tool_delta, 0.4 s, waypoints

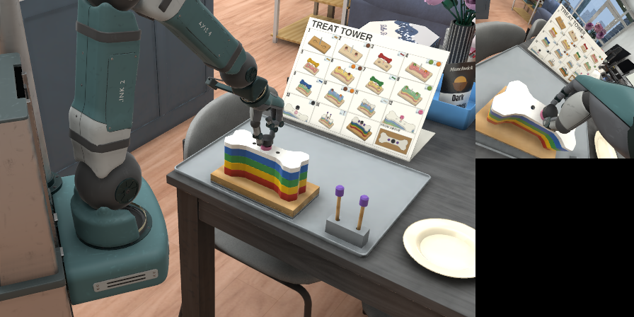R 79 682 1163, 0 100 0, 70 0 71, 18, tips 12 24 124, 15 69 126, 7 45 70. Base. Camera 834, 1 54 84, 100 -2 0

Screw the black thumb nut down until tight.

R497500500500500501498t486503500i515497500m500500499 B500500500
